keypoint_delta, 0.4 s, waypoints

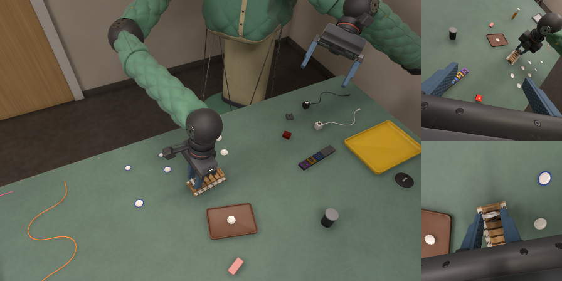R -46 725 472, -15 99 -9, -53 0 85, 29. L 312 500 672, -47 57 -67, -88 -22 43, 110. Camera 766, 0 76 65, 100 0 0

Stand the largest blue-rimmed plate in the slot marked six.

R499506501499501504504501496 L500500500500500500500500500
